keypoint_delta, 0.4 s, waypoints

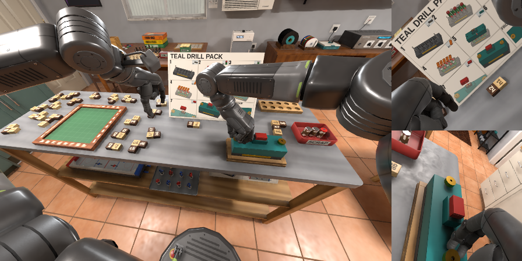R 136 362 304, 0 100 0, 85 0 -53, 19, tips 15 29 124, 24 64 126, 5 62 125, -10 43 56, -22 42 51. L -134 248 345, 0 100 0, -31 0 -95, 39, tips 15 -9 124, 15 -84 125, 7 -43 74, -10 -40 66, -22 -39 60. Base. Head 18 40. Camera 418, -3 73 69, 100 4 0

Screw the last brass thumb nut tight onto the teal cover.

R500499501485500497515500501t500494500i500505500m500510500r500498503l500499503 L500500499500500498503499506t500500500i500501500m500500500r500500500l500500500 B500500500
